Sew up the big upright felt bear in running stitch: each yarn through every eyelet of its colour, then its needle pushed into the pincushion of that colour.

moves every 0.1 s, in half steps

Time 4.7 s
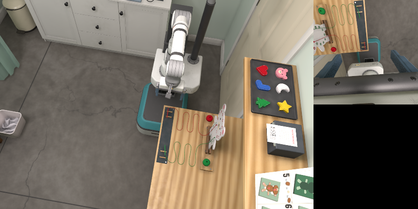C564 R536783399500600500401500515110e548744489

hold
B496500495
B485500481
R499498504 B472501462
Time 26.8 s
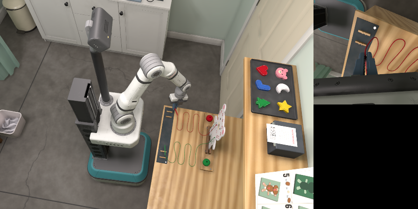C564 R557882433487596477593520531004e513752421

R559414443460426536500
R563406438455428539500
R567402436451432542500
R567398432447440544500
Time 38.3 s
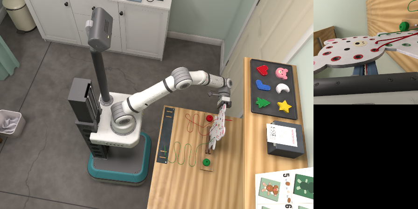C564 R620844397485517403502599517005e553786429

hold
hold
hold
hold
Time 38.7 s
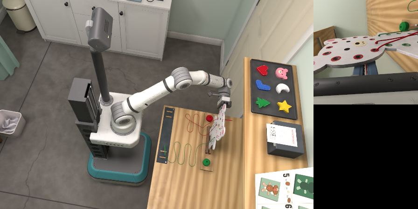C564 R620844397485517403502599517005e553786429

hold
hold
hold
hold
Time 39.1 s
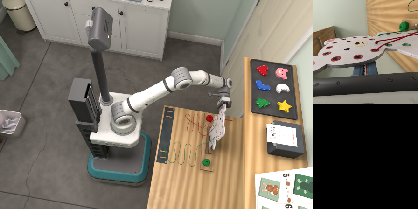C564 R620844397485517403502599517005e553786429

hold
hold
R508498498501502498490
R519498493500502493500
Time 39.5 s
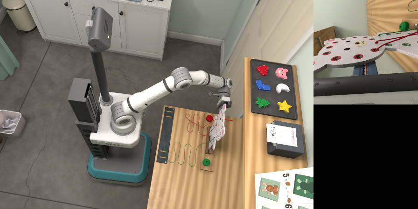C564 R621844397485517403503598517005e553786429

R532494485497504476500
R540490476494508455500
R544486467492512437500
R543484461491514427500
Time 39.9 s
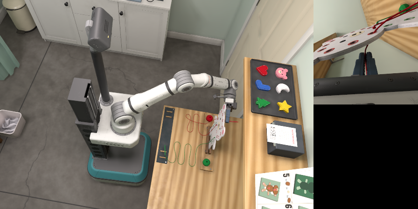C564 R628842392484518403532594513005e557791426

R542484463489514423500
R537482467490514421500
R533486472490514421500
R529486474490516421500
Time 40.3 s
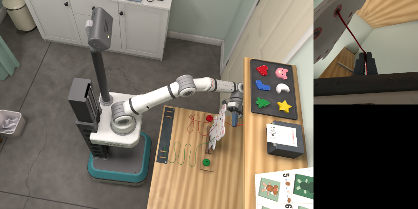C564 R636839385485520403578562501005e560795422

R524490478490516421500
R521492483490516421500
R517494489490516421500
R512496496490518421500
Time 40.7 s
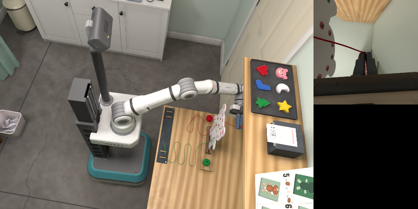C564 R641837381485522404599509487005e562798420

R504500508490518421500
R501502517490518421500
R495504526490518421500
R496506528492518422500
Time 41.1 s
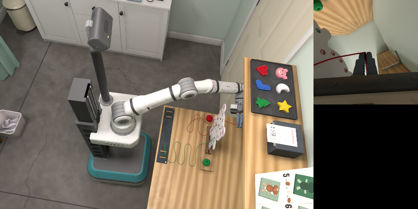C564 R641837384486524404585454476005e562799422

R492506533492518422500
R492506538492520422500
R491508542492520422500
R492508545492520422500
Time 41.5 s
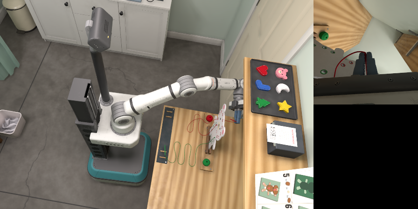C564 R640839392486526404543415471005e561799425

R490508544491518427500
R487506537493516438500
R482504527496512459500
R481500514497506479500
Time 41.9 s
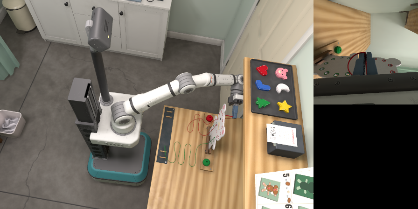C564 R637840400487526404500404473005e560798429

R487500506498502492500
hold
hold
hold
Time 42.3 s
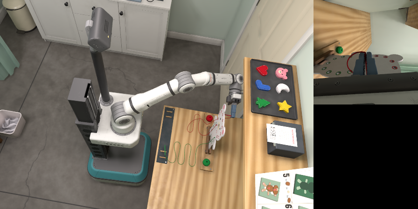C564 R636840401487526404496404474005e559796430

hold
hold
hold
hold
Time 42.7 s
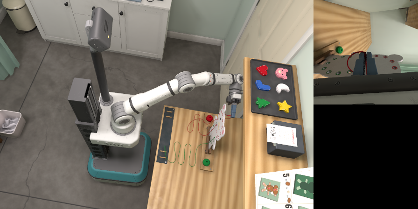C564 R636840401487526404496404474005e559796430

hold
R493500500
R484500502
R476498503
R471498504
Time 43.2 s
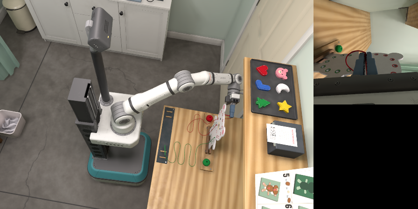C564 R633840401487526404496403474005e557793430

R468498505
R467500507
R467500507
R469500506
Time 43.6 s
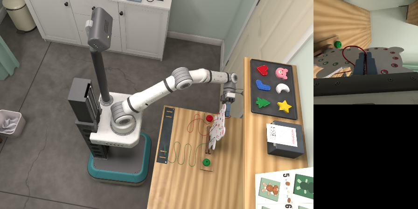C564 R626840402488526404496403474005e553787430

R473498504
R481498504500502500526
R489500502
hold
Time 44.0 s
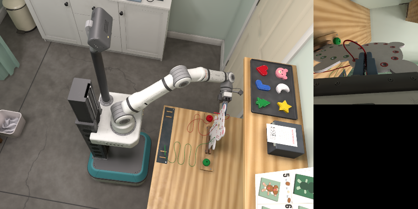C564 R622840403487526404496403474009e551784430

hold
hold
hold
R499498502
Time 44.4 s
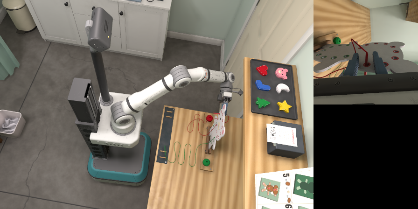C564 R622840403487526404496403474031e551785430

R501496510
R502494518
R512494525500494500500
R519494525502490501500
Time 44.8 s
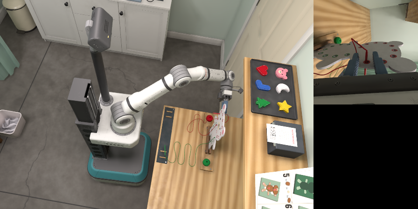C564 R623839406488526404496403474031e551785432

R516496523502488501500
R506498521502490501500
R483498522
R461498527501502498500
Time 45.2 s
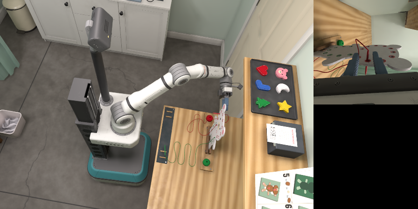C564 R624839411494527404499404473031e549784434

R440500518499508497500
R428500503499510497500
R430500489498510499500
R440500486499510502500
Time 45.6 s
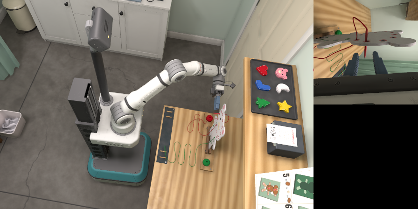C564 R611839412489527404496404474031e543777435

R460502485
R478504486500504500500
R491502489
hold
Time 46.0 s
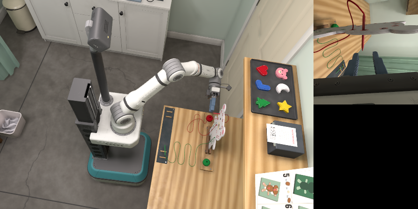C564 R605840409486526404495403474031e541774433

hold
hold
R502504494497502493500
R506510487497504486500
R516512479498506482500
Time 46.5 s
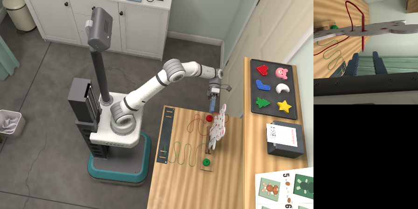C564 R605841408486526404490404476031e542775433

R524510478498506482497
R527504484498502489500
R524498492499500494497
R514496497
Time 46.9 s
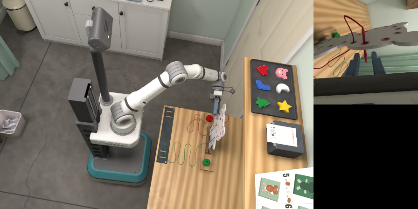C564 R610842405486526404481405477026e545778431

R506500499500500500497
hold
R500500500500500500497
hold
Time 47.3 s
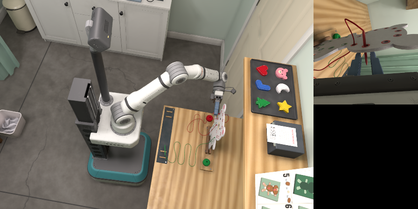C564 R611842405485526404481404477020e546778431

R498498499500500500497
hold
R500500500500500500497
R500500500
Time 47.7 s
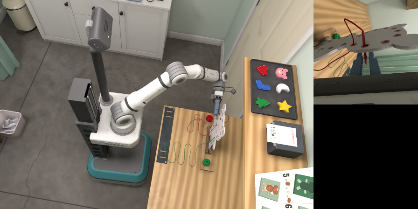C564 R611842405485526404481404477014e546778431

R500500500500500500497
hold
R500500500500500500497
hold
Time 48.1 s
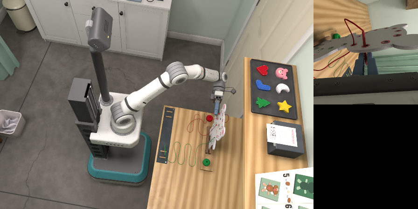C564 R611842405485526404481404477006e546778431

R500500500500500500497
hold
R494500501
R486502503500500500508
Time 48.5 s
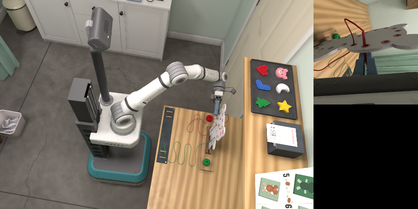C564 R611842405485526404481404477005e546778431

R471504507
R457506510
R451504508499500502500
R452502507499500504500
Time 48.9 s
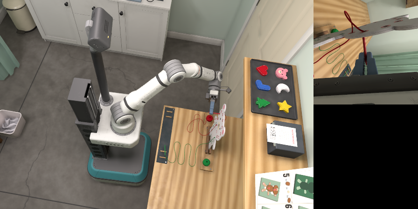C564 R603843406486525404481404478005e542774432

R462492499498498511500
R477478487492496519500
R494472479491496521500
R509478479493498517500
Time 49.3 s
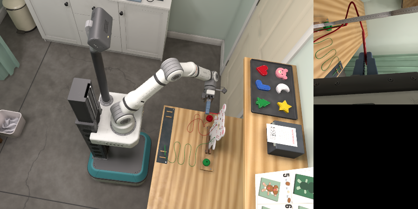C564 R598839404486520403493402481005e539771431

R520486484495498511500
R530494491
R535498494
R535500494
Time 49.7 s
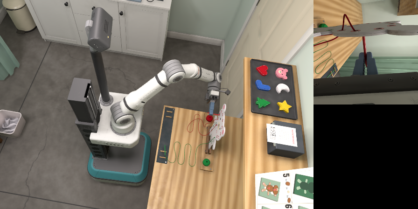C564 R603837402485517403498401483005e542774430

R536500493
R538500494
R534500496
R527500496
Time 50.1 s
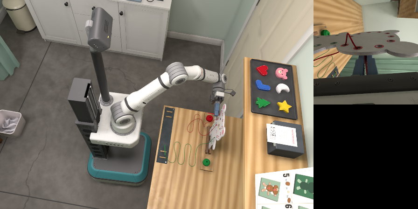C564 R611838401485517403498401483006e546778430

R517500497
R509500497
hold
hold
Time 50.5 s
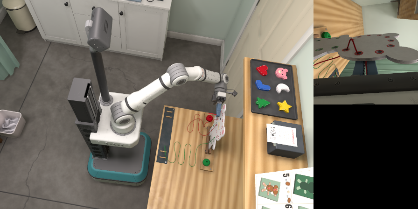C564 R613838401485517403498401483005e547779430

hold
hold
hold
hold
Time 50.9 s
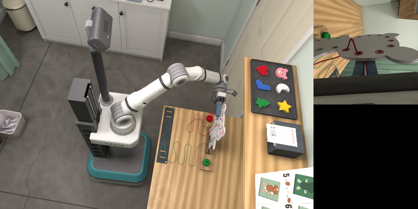C564 R613838401485517403498401483005e547779430

hold
hold
R493500500501500503490
R481498499501498506500
R464492496503494524500
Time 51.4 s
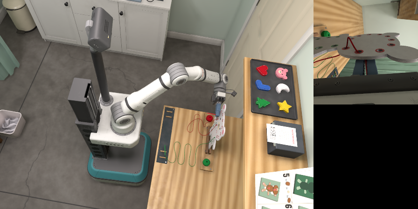C564 R611838400486517403500401483005e546778430

R453484491507492543500
R450482486512490561500
R450480481514488572500
R450478481514486577500
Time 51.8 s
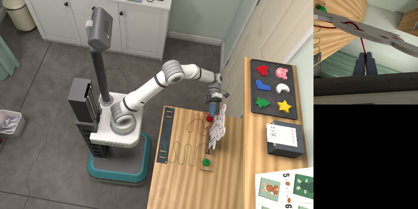C564 R601834398486518403540411477005e538770427

R452480482513484578500
R458482484513484578500
R464484486513484578500
R470486487513484578500
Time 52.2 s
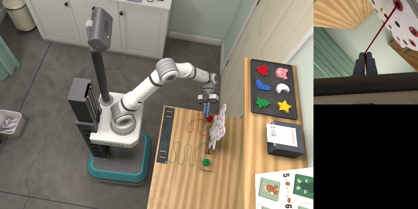C564 R592830394487520403583449478005e531763424

R475488491513484578500
R482492495513484578500
R486494500514484577500
R496498507514484577500
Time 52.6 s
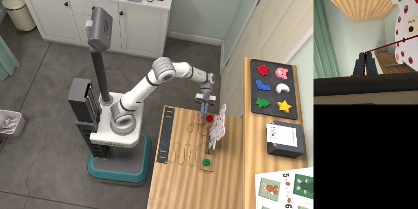C564 R588828393486522403599504487005e527760423

R504500512513482578500
R509502516513482578500
R512504518514480577500
R514504522514480577500
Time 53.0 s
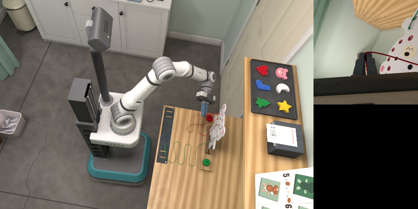C564 R590829396486523404582557502005e528760424

R515504524513480578500
R517506528513480578500
R520506528514480577500
R520506528513482571500
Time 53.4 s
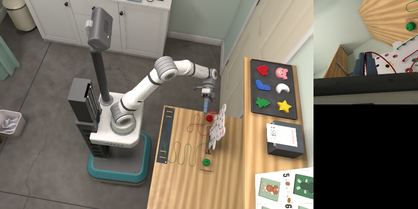C564 R593830402487525404538591519005e530763427

R521504523511484563500
R521502516507488543500
R520502506504494522500
R512500501502498508500
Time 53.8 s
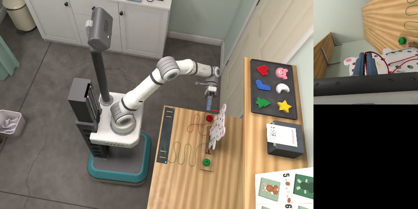C564 R598831405486526404505596526005e533766429

hold
hold
R500500500
hold
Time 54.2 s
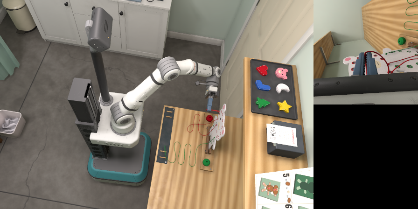C564 R598831405486526405504596526005e534766429

hold
hold
R506498499
R514498497
R524498497
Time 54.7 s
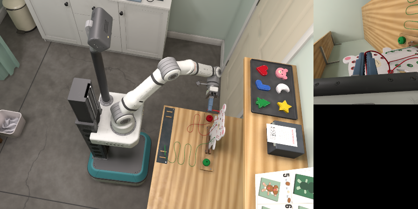C564 R600831405486526405504596526005e535767429

R529498496
R532500495497500501500
R532500495
R532500495
